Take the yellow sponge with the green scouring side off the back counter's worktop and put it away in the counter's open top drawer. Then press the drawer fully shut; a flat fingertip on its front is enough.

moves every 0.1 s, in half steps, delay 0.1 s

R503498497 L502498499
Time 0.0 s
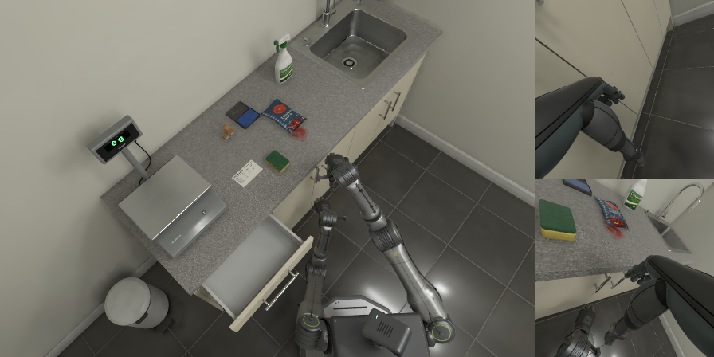C563 R551828422500600500497500600114t518487647i525624648m505625649r485625645l467623622e600830353 L558950425500600500503500400114t518513647i525376648m505376649r485375645l467377622e541957345

R512492508503500503500 L513500505500506500500
R527482521510500508500 L535502515498514501500
R546470539517500514500 L562506525496524502500
R561464547522498519500 L582508531496532502500
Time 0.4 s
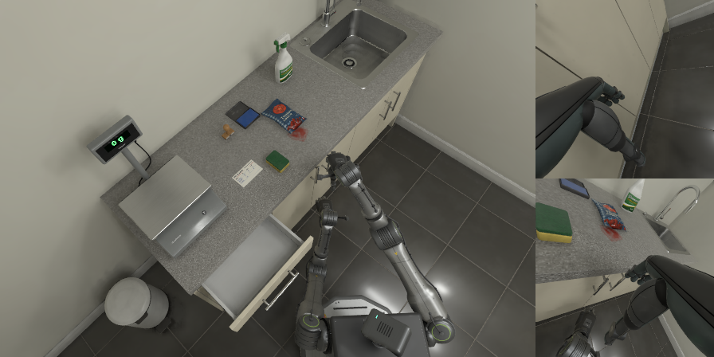C563 R555825425496600505497495600114t518487647i525624648m505625649r485625645l467623622e604832356 L563951427500600499496499400114t518513647i525376648m505376649r485375645l467377622e543956346

R567464547522498519500 L598510533497538499500
R566466540521500517500 L606512531497540497500
R552476527516500511500 L611512527497540497500
R529486516 L609512523498540496500
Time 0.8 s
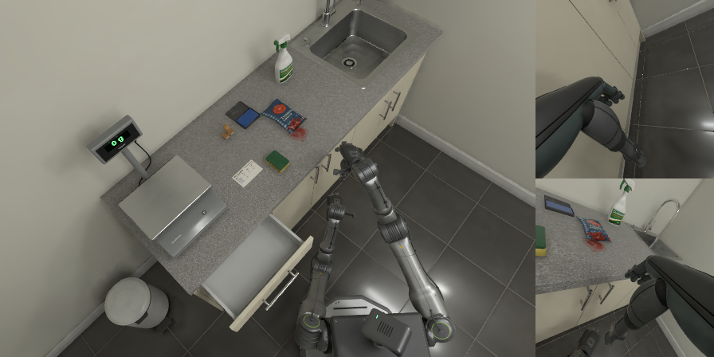C563 R565820433487598517497483598114t518487647i525624648m505625649r485625645l467623622e613838364 L580953432499600496474496404114t518513647i525376648m505375649r485375645l467377622e549950349

R511494504503500503500 L600512517498536496500
L586510512500530496500
R501498497 L563508504500522496500
L536502501
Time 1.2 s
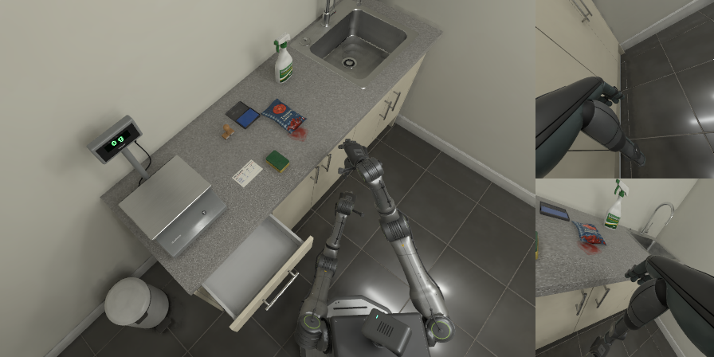C563 R566819434485597518497481598114t518487647i525624648m505625649r485625645l467623622e614839365 L595955435500600494456495410114t518513647i525376648m505375649r485375645l467377622e555945350

L513500501
hold
hold
hold
hold
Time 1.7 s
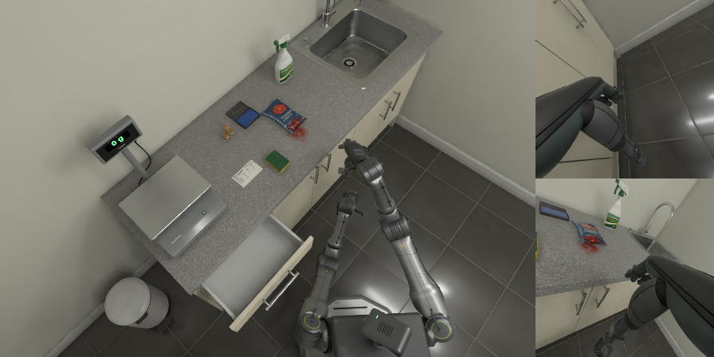C563 R566819434485597518497481598114t518487647i525624648m505625649r485625645l467623622e614839365 L597955435501600495454496411114t518513647i525376648m505375649r485375645l467377622e555945350

hold
L499496498
R500496496
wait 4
R499496498 L499496498
R499492498e498494501 L499490498e498492501
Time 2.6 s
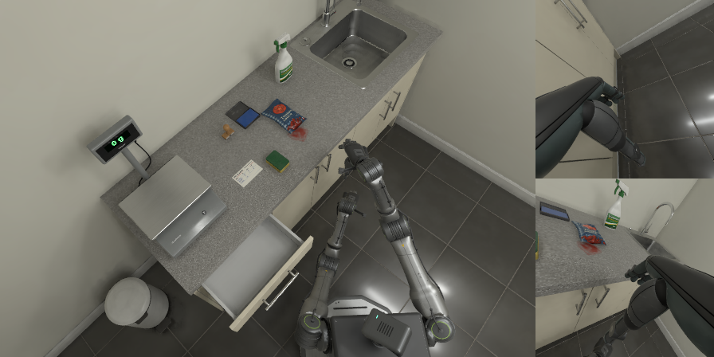C563 R566819434485597518497481598114t518487647i525624648m505625649r485625645l467623622e614839365 L597955435501600495454496411114t518513647i525376648m505375649r485375645l467377622e555945350

R499484498e498486501 L501482497e498484501
R501476497e498480501 L502474499e498476501
R501468497e500472500 L502468499e498468501
R501460497e500464500 L500460500e498460501
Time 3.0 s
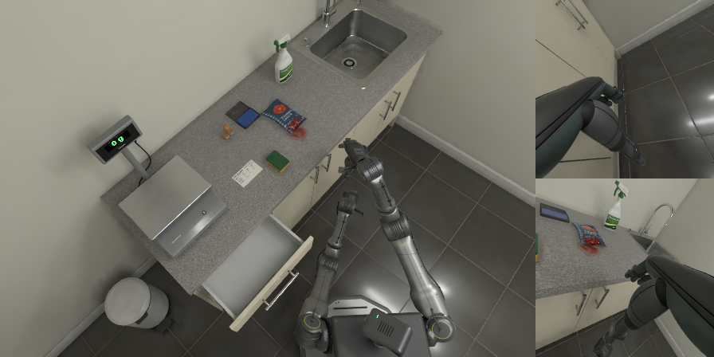C563 R566816434485597518497481598114t518487647i525624648m505625649r485625645l467623622e614835365 L597952435501600495454496411114t518513647i525376648m505375649r485375645l467377622e555941350

R501452497e500456500 L499452498e498452501
R501446497e499448498 L499444498e496448502
R501438497e499438494 L499438498e498444505
R501436497e499436494 L500436500e496444506
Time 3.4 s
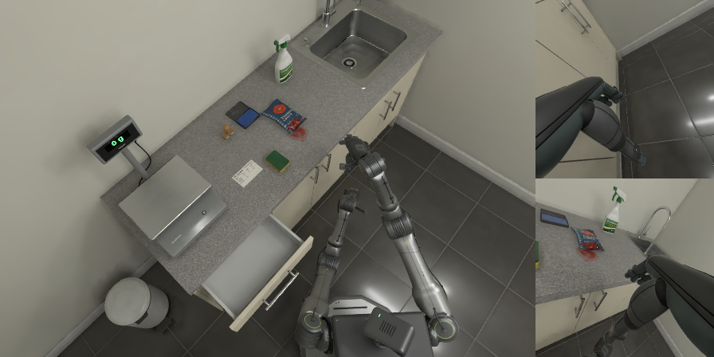C563 R566808434485597518497481598114t518487647i525624648m505625649r485625645l467623622e614826364 L597944435501600495454496411114t518513647i525376648m505375649r485375645l467377622e555933351

R500440496e498442496 L500440500e497444503
R500444496e499446498 L499444498e497446503
R499450498e498452501 L499450498e498450501
R499450498e498452501 L499450498e498450501
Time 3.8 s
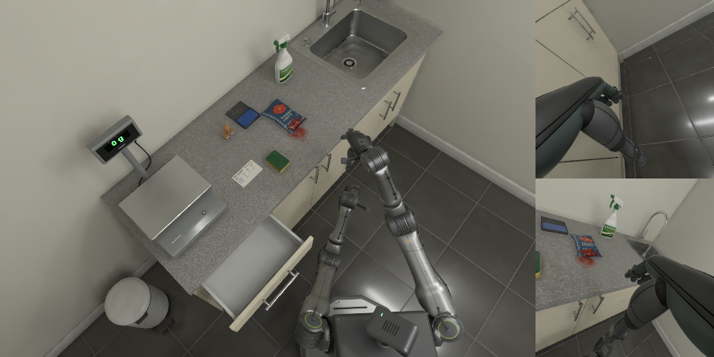C563 R566798434486597518497481598114t518487647i525624648m505625649r485625645l467623622e614816364 L597934435501600495454496411114t518513647i525376648m505375649r485375645l467377622e555924351

R501448497e500450500 L501448497e498448501
R501448497e500452500 L501448497e498448501
R501450497e499454503 L501450497e498448501
R501448497e499452503 L500448500e498446501
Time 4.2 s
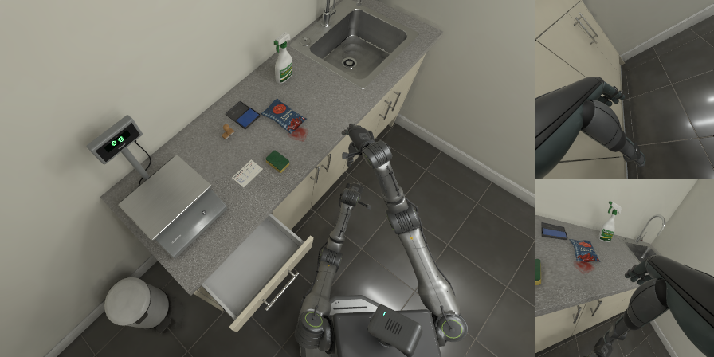C563 R566790434485597518497481598114t518487647i525624648m505625649r485625645l467623622e614808364 L597926435501600495454496411114t518513647i525376648m505375649r485375645l467377622e555916351

R501446497e500448500 L500444500e497444503
R501444497e499446498 L500444500e497446503
R500446496e499448498 L501446497e497448503
R501452497e498454501 L501450497e498450501
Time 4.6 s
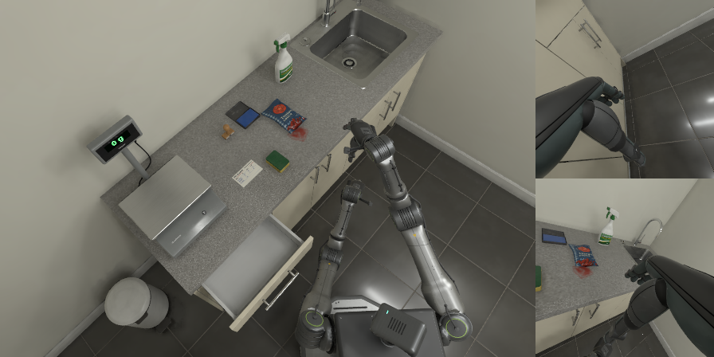C563 R566781434485597518497481598114t518487647i525624648m505625649r485625645l467623622e614799364 L597917435501600495454496411114t518513647i525376648m505375649r485375645l467377622e555907351

R501452497e499454503 L499452498e498450501
R501452497e499454503 L499450498e498448501
R498444496e499446498 L499446498e497446503
R498448496e498450501 L501448497e496448502
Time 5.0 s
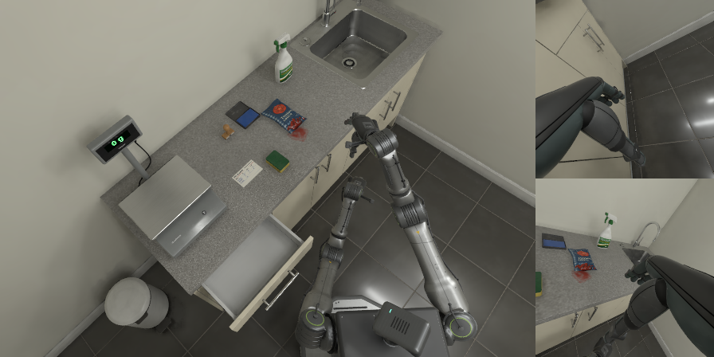C563 R566773434485597518497481598114t518487647i525624648m505625649r485625645l467623622e614791364 L597909435501600495454495411114t518513647i525376648m505375649r485375645l467377622e555898351

R500444496e499446498 L501444497e497446503
R501450497e501452502 L501450497e496448502
R501446497e500448500 L500446500e497446503
R501448497e500450500 L499446498e497446503
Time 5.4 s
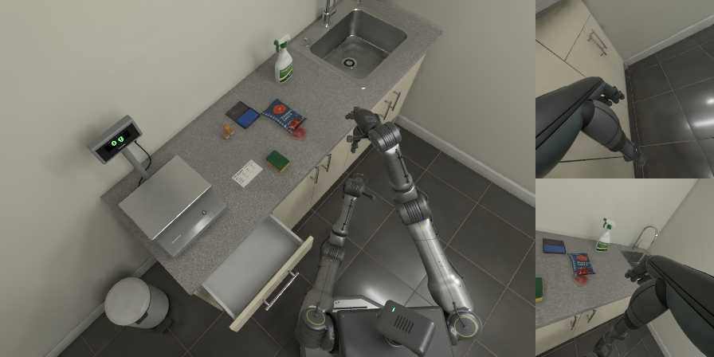C563 R566764434485597518497481598114t518487647i525624648m505625649r485625645l467623622e614782364 L597900435501600495454496411114t518513647i525376648m505375649r485375645l467377622e555890351

R501448497e500448500 L499446498e497446503
R501448497e500450500 L499448498e496448502
R501450497e501452502 L499450498e496448502
R501446497e500450500 L501446497e497446503
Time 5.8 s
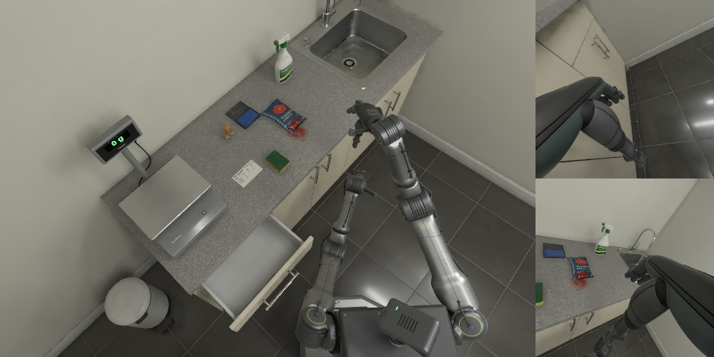C563 R566755434485597518497481598114t518487647i525624648m505625649r485625645l467623622e614773364 L597891435501600495454496411114t518513647i525376648m505375649r485375645l467377622e555881351

R501448497e500450500 L501448497e497446503
R500446496e499448498 L501446497e497446503
R500450496e500452500 L499448498e497448503
R500450496e500450500 L499448498e497448503
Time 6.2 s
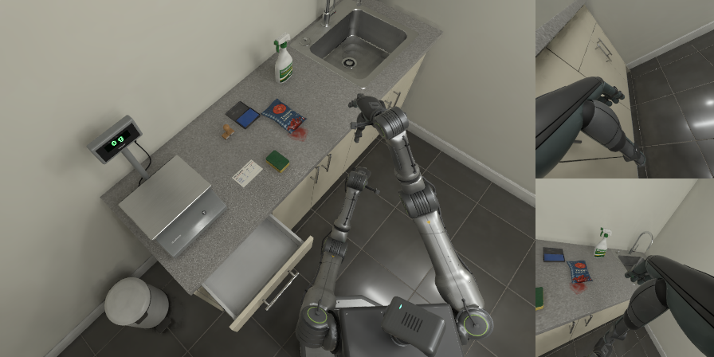C563 R566746434485597518497481598114t518487647i525624648m505625649r485625645l467623622e614765364 L597883435501600495454495411114t518513647i525376648m505375649r485375645l467377622e555872351

R501452497e499454503 L500452500e496448502
R501450497e499450503 L502448499e496446502
R501448497e500448500 L501448497e496446502
R500446496e499448498 L501446497e497446503
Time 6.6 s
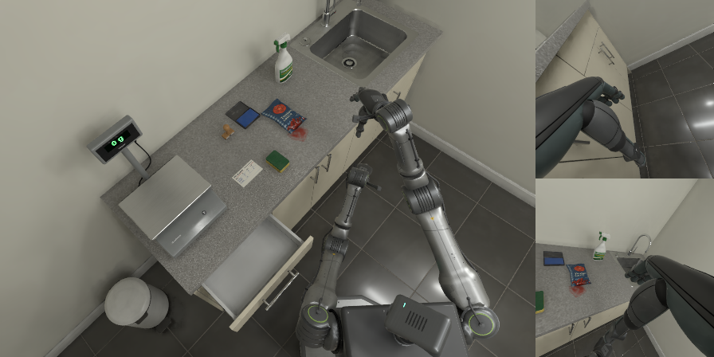C563 R566738434485597518497481598114t518487647i525624648m505625649r485625645l467623622e614757364 L597874435501600495454496411114t518513647i525376648m505375649r485375645l467377622e555864351

R500448496e499448498 L499448498e497448503
R500450496e500452500 L499450498e497448503
R501450497e500452500 L499450498e497448503
R501450497e500450500 L501448497e497448503
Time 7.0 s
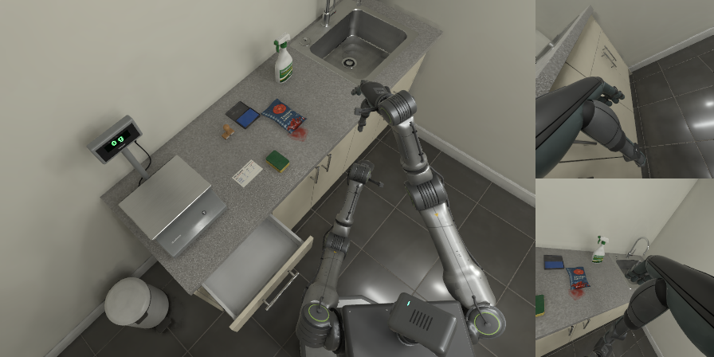C563 R566730434485597518497481598114t518487647i525624648m505625649r485625645l467623622e614748364 L597866435501600495454496411114t518513647i525376648m505375649r485375645l467377622e555856351

R501450497e500452500 L501450497e497448503
R500456496e500460504 L501456497e498452501
R501464497e499468507 L501464497e497456497
R501474497e499476507 L499472498e497466499
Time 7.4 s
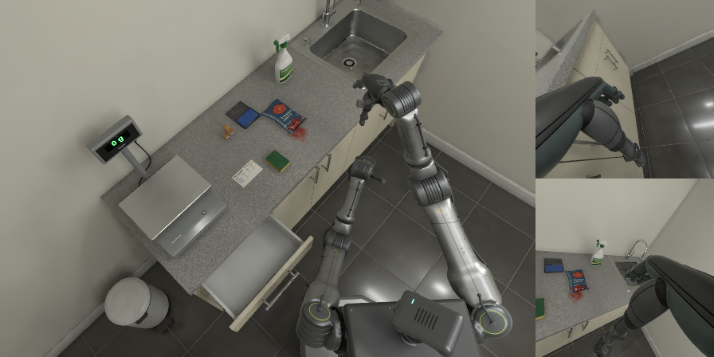C563 R566722434485597518497481598114t518487647i525624648m505625649r485625645l467623622e614741364 L597858435501600495454496411114t518513647i525376648m505375649r485375645l467377622e555848350

R501482497e499484503 L499480498e496476502
hold
hold
hold
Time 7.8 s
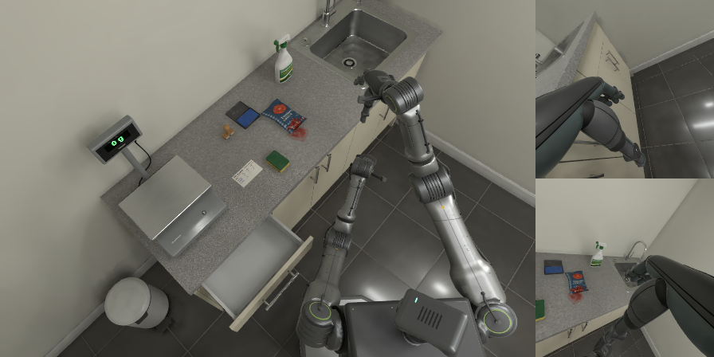C563 R566719434485597518497481598114t518487647i525624648m505625649r485625645l467623622e614739365 L597855435501600495454495411114t518513647i525376648m505375649r485375645l467377622e555845350

R501496497
R501490497e500492500 L501490497e497490503
R501482497e500482500 L501482497e497480503
R500468496e500470500 L501468497e497466503
R500456496e499456498 L501456497e497454503
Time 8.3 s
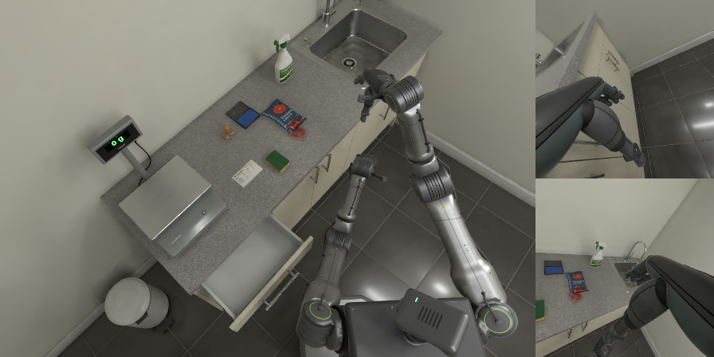C563 R566717434485597518497481598114t518487647i525624648m505625649r485625645l467623622e614737365 L597854435501600495454495411114t518513647i525376648m505375649r485375645l467377622e556843350

R500442496e498442496 L501442497e496444506
R500436496e499434494 L501434497e497440508
R501438497e499438494 L499438498e496440506
R501440497e500440496 L499440498e496442506
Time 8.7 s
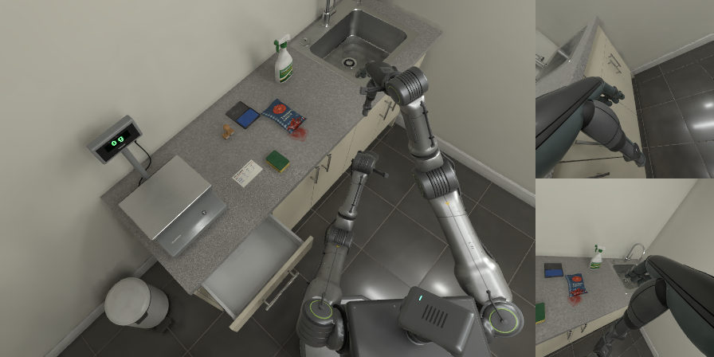C563 R566708434485597518497481598114t518487647i525624648m505625649r485625645l467623622e614726364 L597844435501600495454496411114t518513647i525376648m505375649r485375645l467377622e556834351

R501446497e500446500 L499446498e495444504
R500446496e500448500 L499446498e497444503
R500446496e500448500 L501446497e497444503
R500448496e500448500 L501446497e497444503
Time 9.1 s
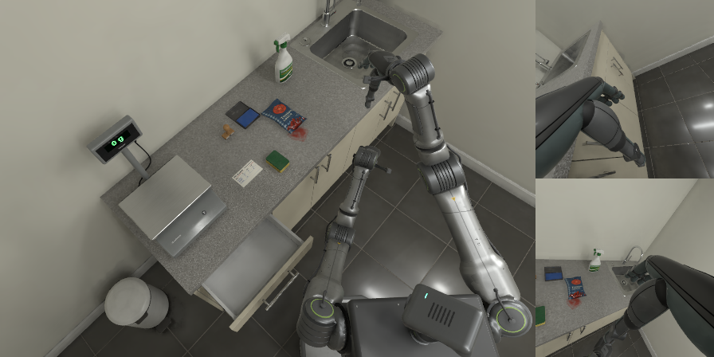C563 R566699434485597518497481598114t518487647i525624648m505625649r485625645l467623622e614717364 L597835435501600495454496411114t518513647i525376648m505375649r485375645l467377622e555825351

R500446496e499446498 L501444497e497444503
R500448496e500450500 L501446497e497446503
R500446496e500448500 L499446498e495444504
R502446495e500448500 L499446498e495444504
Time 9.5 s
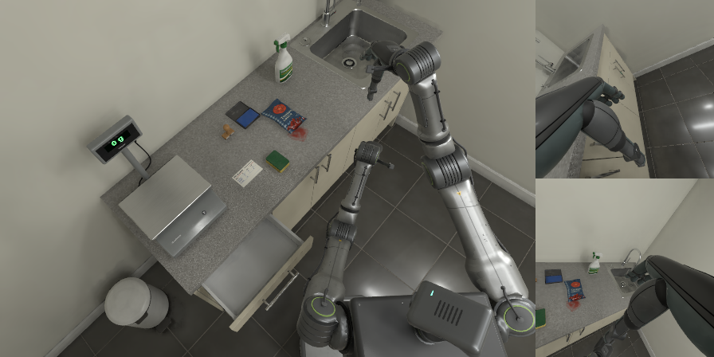C563 R566690434485597518497481598114t518487647i525624648m505625649r485625645l467623622e614709364 L597826435501600495454496411114t518513647i525376648m505375649r485375645l467377622e556816351

R503446497e500446500 L499446498e495444504
R501448497e500448500 L501448497e497446503
R501448497e500448500 L501446497e497446503
R500448496e500448500 L501448497e497446503
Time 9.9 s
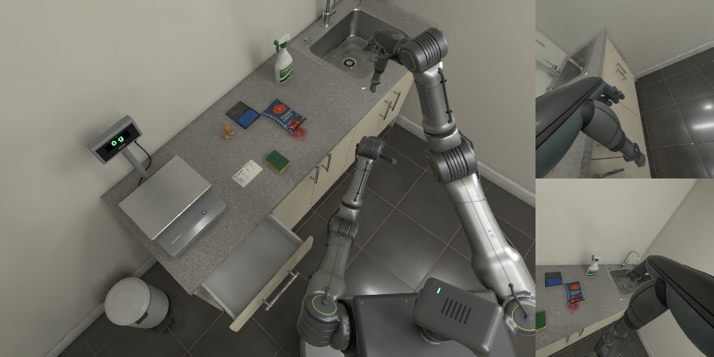C563 R566681434485597518497481598114t518487647i525624648m505625649r485625645l467623622e614700364 L597817435501600495454496411114t518513647i525376648m505375649r485375645l467377622e556807351

R500448496e500450500 L500448496e497446503
R500448496e500450500 L500448496e497446503
R500454496e499454503 L500452496e496448502
R500462496e499466507 L499462498e496452500
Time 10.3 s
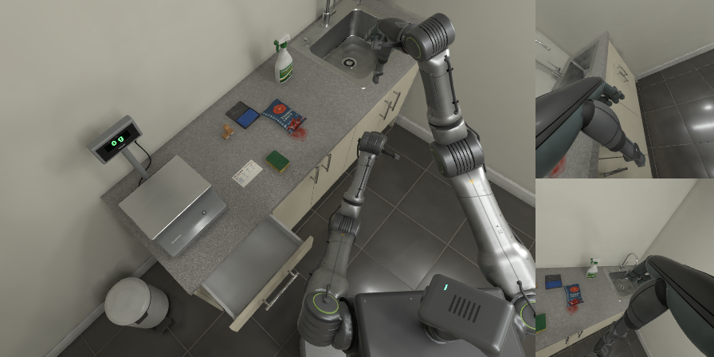C563 R566672434485597518497481598114t518487647i525624648m505625649r485625645l467623622e614691364 L597809435501600495454496411114t518513647i525376648m505375649r485375645l467377622e556799351

R501476497e501478506 L499474498e496466500
R501488497
hold
hold
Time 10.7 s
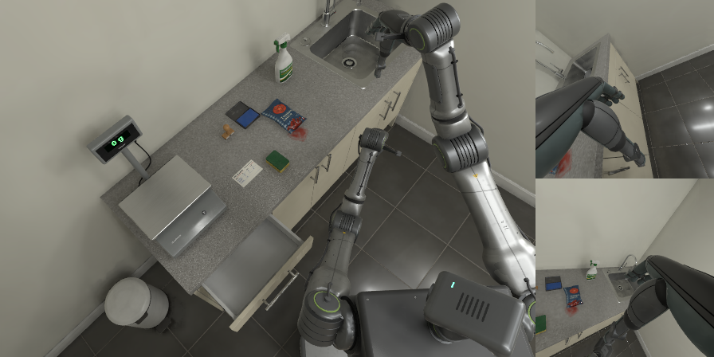C563 R566669434485597518497481598114t518487647i525624648m505625649r485625645l467623622e614689365 L597805435500600495454495411114t518513647i525376648m505375649r485375645l467377622e556795350

L501496497
hold
hold
L480498500500502500500t500499500i500501500m500501500r500501500l500501501
L456498504500504500500t500496501i500505501m500505500r500505500l500503502
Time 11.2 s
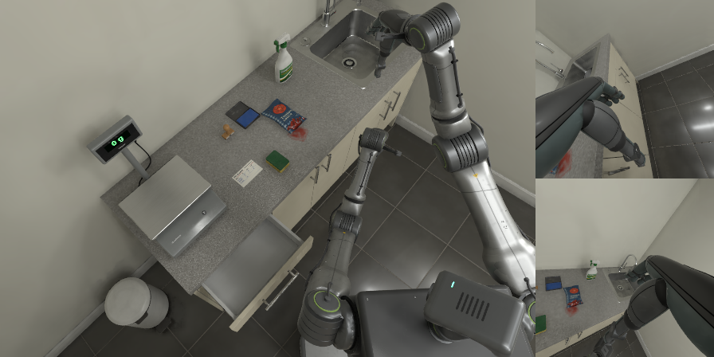C563 R566669434485597518497481598114t518487647i525624648m505625649r485625645l467623622e614689365 L597805435501600495454496411114t518513647i525376648m505376649r485375645l467377622e555795350

L418500508500508500500t500492501i500508501m500508500r500508500l500506503
L392500509500510500500t500490501i500509500m500510500r500510500l500507504
L374500508500512500500t500490500i500509500m500510500r500510500
L368500509502512499500t500497500i500501500m500501500r500505500l500503501
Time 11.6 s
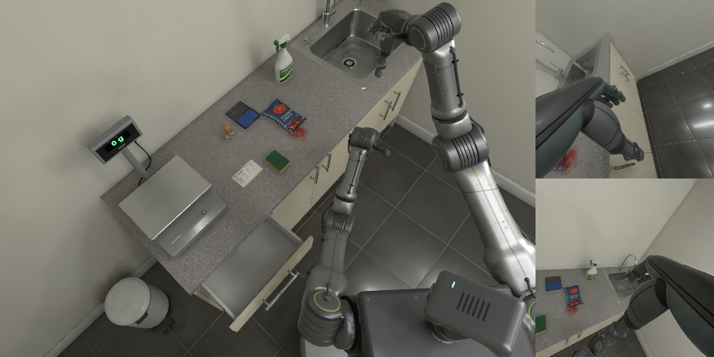C563 R566669434485597518497481598114t518487647i525624648m505625649r485625645l467623622e614689365 L583805437500600495450496413099t518502648i525387649m505386649r485385645l467385627e542797353

L365500508502512499500t500487501i500506501m500504500r500504500l500504502
L365502506500512500500t500499500i500503500l500499500
L365500508500512500500t500497500i500501500m500501500l500501501
L365502508503510501500t500488500i500505500m500504500
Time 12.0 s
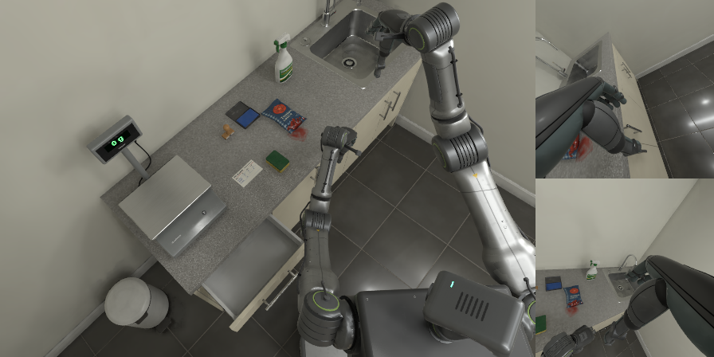C563 R566669434485597518497481598114t518487647i525624648m505625649r485625645l467623622e614689365 L560806439500600496444497417086t518495649i525392650m505391649r485391645l467387627e522798354

L365500508503510501500t500502499i500500499m500501500l500502501
L365498508504510498500t500496500i500503500m500504500
L365496506504510498500t500508499i500497500m500499500
L366496503504510498500i500498500
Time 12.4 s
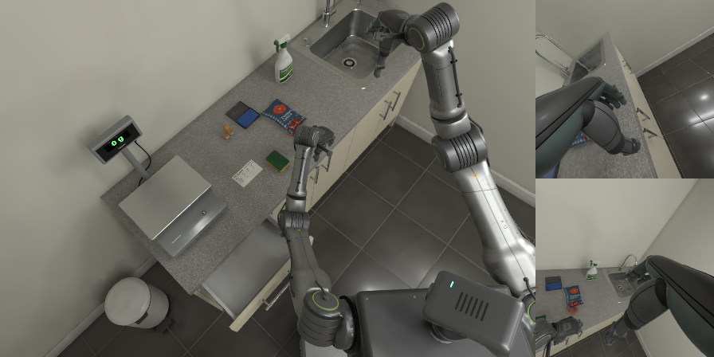C563 R566669434485597518497481598114t518487647i525624648m505625649r485625645l467623622e614689365 L537806441500600498439498421080t518491649i525394649m505393649r485391645l467389628e501795354

L366496505503510501500
L368496504503508501500
L371496505503508501500
L376496503
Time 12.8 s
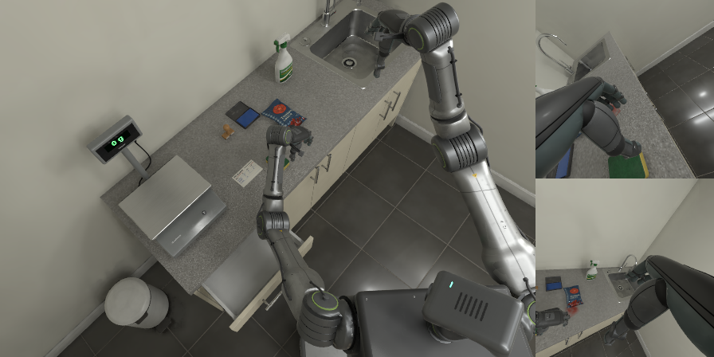C563 R565669434485597518497481598114t518487647i525624648m505625649r485625645l467623622e614689365 L514806442500600499434499425087t518496648i525392649m505391649r485391645l467389628e484790351

L398496502502504499500
L423494499
L456496500
L482496499501500502500
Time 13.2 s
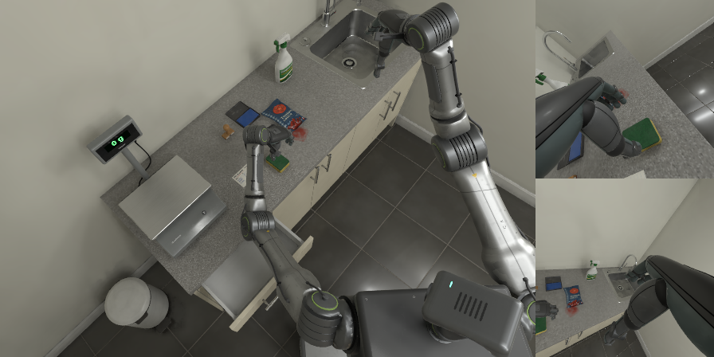C563 R565669434486597518497481598114t518487647i525624648m505625649r485625645l467623622e614689365 L497806443501600500432500426087t518496648i525392649m505391649r485391645l467389628e475785349

hold
hold
hold
hold
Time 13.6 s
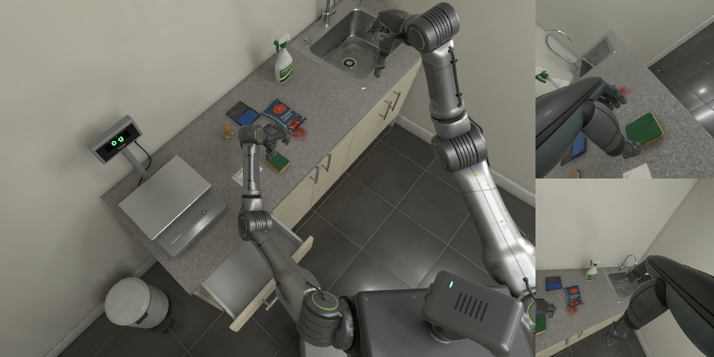C563 R566669434485597518497481598114t518487647i525624648m505625649r485625645l467623622e614689365 L495806443500600500432500426087t518496648i525392649m505391649r485391645l467389628e475785349

hold
hold
L505496496
hold
hold
